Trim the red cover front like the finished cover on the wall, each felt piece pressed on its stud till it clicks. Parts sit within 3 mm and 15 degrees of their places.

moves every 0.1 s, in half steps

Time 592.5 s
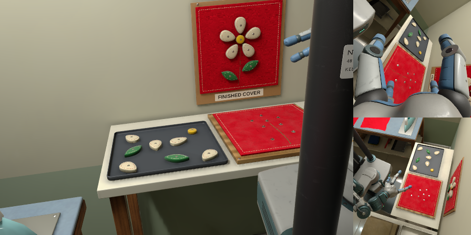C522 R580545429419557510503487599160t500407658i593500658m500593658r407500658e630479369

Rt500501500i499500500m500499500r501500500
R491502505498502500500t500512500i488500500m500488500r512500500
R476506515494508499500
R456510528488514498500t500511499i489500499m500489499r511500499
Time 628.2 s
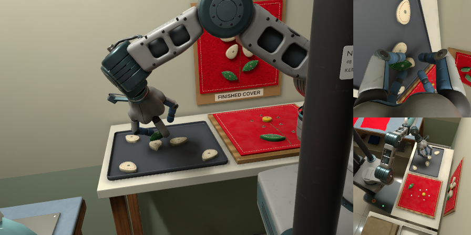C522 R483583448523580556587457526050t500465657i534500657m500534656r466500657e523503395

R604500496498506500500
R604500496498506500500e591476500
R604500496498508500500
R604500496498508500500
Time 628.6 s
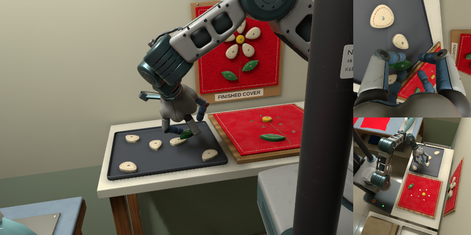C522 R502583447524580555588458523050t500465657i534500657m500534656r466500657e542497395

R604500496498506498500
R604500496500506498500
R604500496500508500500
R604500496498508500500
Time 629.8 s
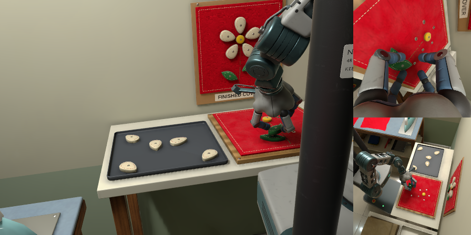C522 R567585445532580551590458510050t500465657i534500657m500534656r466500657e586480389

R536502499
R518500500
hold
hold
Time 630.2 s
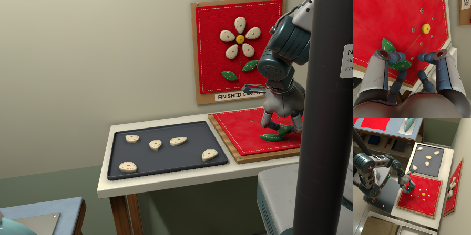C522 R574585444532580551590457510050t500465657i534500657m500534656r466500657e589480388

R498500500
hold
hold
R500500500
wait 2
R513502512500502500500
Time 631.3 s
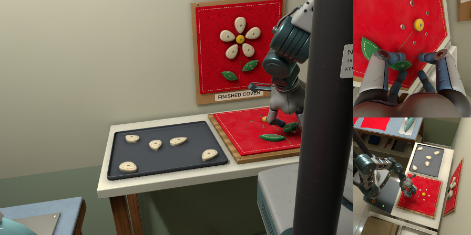C522 R582587452534580549590457507050t500465657i534500657m500534656r466500657e591480391

R525512526
R513514512
R504516503
R500514500
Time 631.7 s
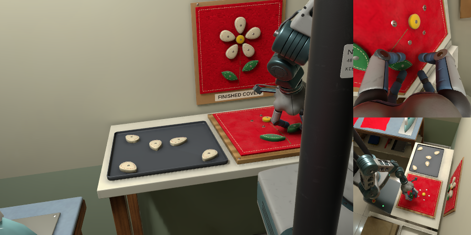C522 R585590455534580549590457507050t500465657i534500657m500534656r466500657e590481394

R498510500
R500508500
R500506500t500502499i499500500m500499500
Rt500502500
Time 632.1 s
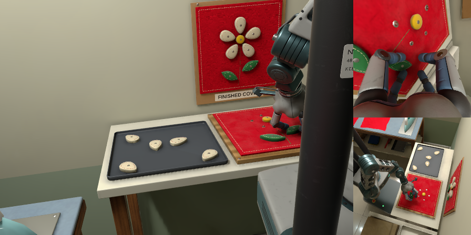C522 R585591455534580549590457507049t500466657i533500656m500534656r468500657e589482395

Rr501500500
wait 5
Rt500501500
Rt500496500i505500501m500505501r495500501
R502500500t500491500i510500501m500510501r490500501
R502498498t500490500i511500501m500511501r488500501
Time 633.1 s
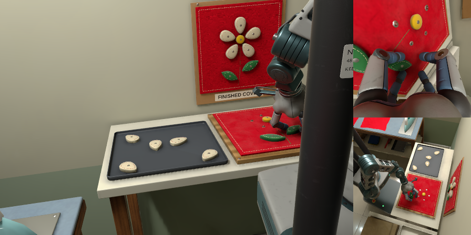C522 R585591455534580549590457507058t500462657i539500657m500539657r463500657e589482395

R500496498t500490500r490500500
R498494500t500492501r492500500
R498488500t500494501r493500500
R502480500t500496501r497500500
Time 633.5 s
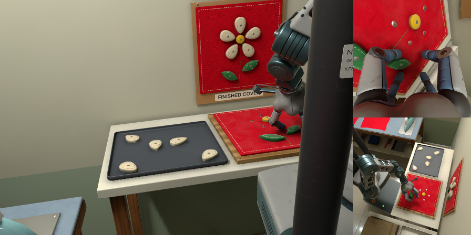C522 R585589455534580549590457507072t500453658i544500658m500544657r454500657e590481394

R508476497497502495500t500501500r501500500
R515476492491502489500
R519482491487500480500t500503500
R526490489485500478500
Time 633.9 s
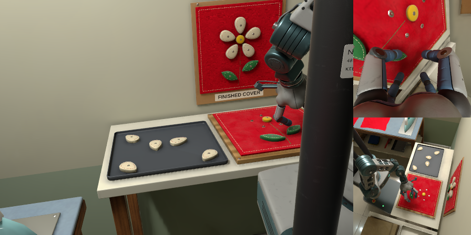C522 R589584453542579543586449510071t500455658i544500658m500545657r455500657e592480393

R519498493490500484500t500501500
R508504497495500491500
R504508499
R500510500
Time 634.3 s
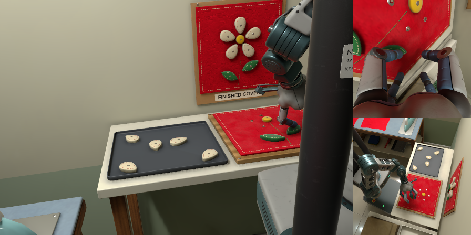C522 R591585452547578541582445512070t500455658i544500658m500545657r455500657e589481395

R498514500
R498520500
R500526500
R502530498t500494502
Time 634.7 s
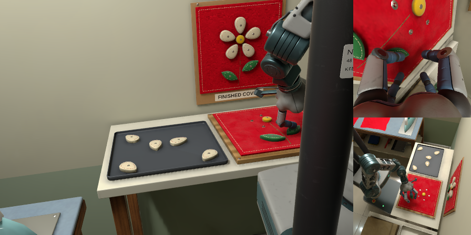C522 R589588452546579541583446511061t500465655i544500658m500545657r455500657e587481396

R504532499t500490503
R508532499t500485504
R512528500t500480506
Rt500475507
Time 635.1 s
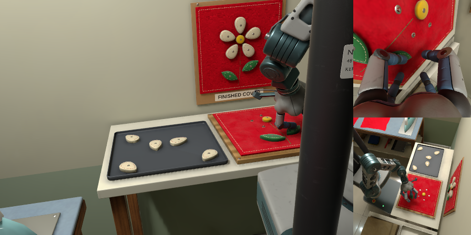C522 R588590452545579542584447511054t500471652i544500658m500545657r455500657e586482397

Rt500471508
Rt500467508
Rt500464508
Rt500461507
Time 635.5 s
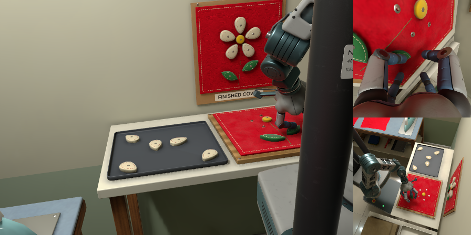C522 R588589452544579542584447511056t500469653i544500658m500545657r455500657e587482396

R512524500t500456506i504500500m500503500r497500500
R512508500t500451504i506500500m500506500r494500500
R508488499t500449502i506500500
R488476496497500495500t500452499
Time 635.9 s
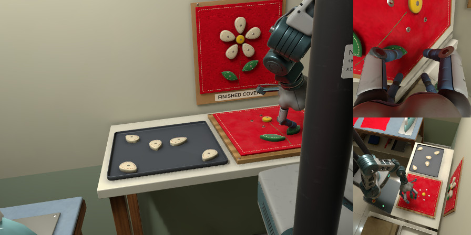C522 R591585452546579541584447510081t500449658i550500658m500549657r450500657e589481395

R461474493498498500500t500460497
R439486490502500502500t500473497
R427492486503502505500t500516502
R414498482503502506500t500530503
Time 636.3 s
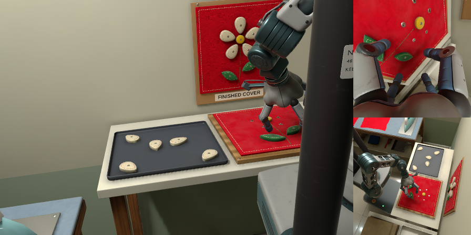C522 R577582449543580541586449510103t500428657i551500658m500550657r449500657e587480394

R410500482503502508500t500528501e458514498
R408502481505502511500
R408502479505502511500
R406502481503500510500t500502500
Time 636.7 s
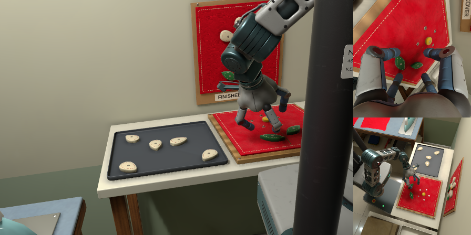C522 R559582446538582543589454507083t500448657i551500658m500550657r449500657e577483394

R406502481503500510500
R408502481503502510500
R406506481501502508500
R403512483
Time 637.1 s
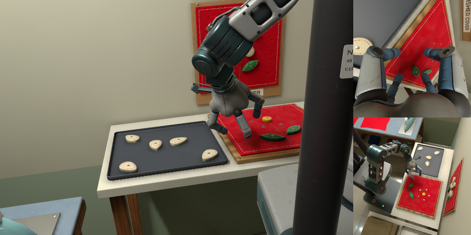C522 R536583441533584544592461505082t500449657i551500658m500550657r449500657e566486394

R407514483499500504500
R415516484498502502500
R429514486498502502500
R447512491
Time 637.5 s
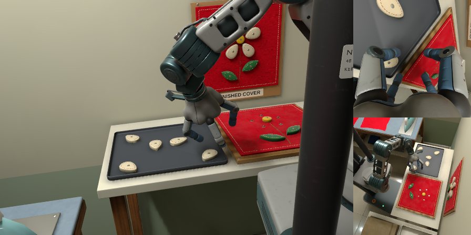C522 R519586438533584542592462505082t500449657i551500658m500550657r449500657e551492395

R467508493
R484504498
hold
hold
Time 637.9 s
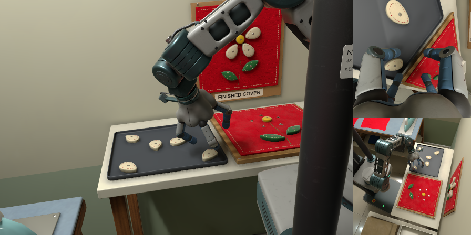C522 R516587438533584542592462505082t500449657i551500658m500550657r449500657e547493394

hold
hold
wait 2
R507504493500498502500
R512510487
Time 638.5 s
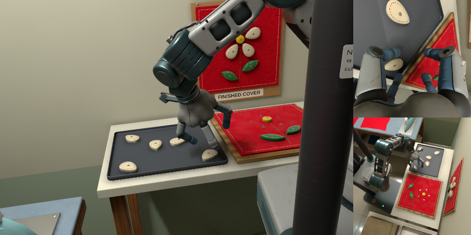C522 R516587437532585543593462505082t500449657i551500658m500550657r449500657e548493394

R512516487
R507520493
R505524497
R504526499
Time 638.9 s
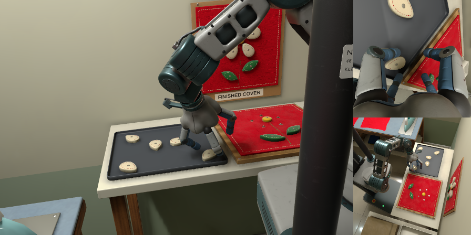C522 R518591435531585543593463506082t500449657i551500658m500550657r449500657e549494393

R500526500
R498522500
R500514500
hold
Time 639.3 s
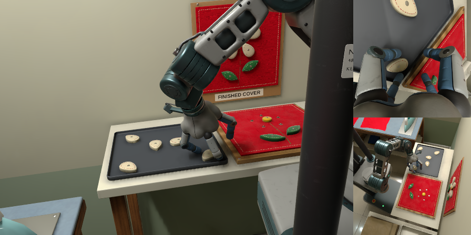C522 R518594435531585543593463506080t500451657i551500658m500550657r452500656e548495394

Rt500497501r496500501
Rt500496501r495500502
Rt500495501r494500502
hold
Rt500504501i494500500m500494500r503500502
R504512503t500511501i488500500m500488500r510500501
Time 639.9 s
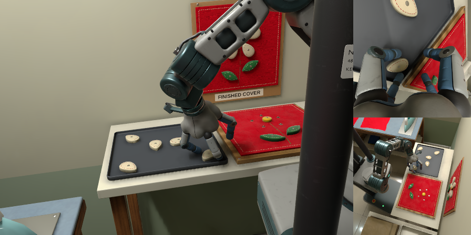C522 R518594435531585542593464506078t500452657i550500658m500549657r453500657e548495394

Ri488500500m500488500
R505510505t500502499i496500499m500496499r503500499
Rt500500499i497500499m500497499r502500499
Rr501500500
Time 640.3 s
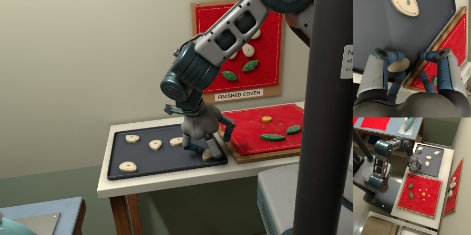C522 R518595435531585542593464506059t500462656i540500657m500540657r462500656e548496394

R504502503t500500501
hold
R502500502
R502496502
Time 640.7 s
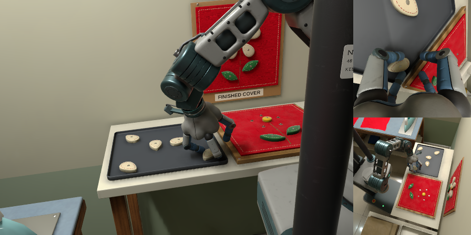C522 R518595435531585543593463506058t500462657i539500657m500538657r462500657e548495394

R502490502t500501500i499500500m500499500r502500500
R500476500
R502466500t500502500
R515460510500504500500i499500500m500499500
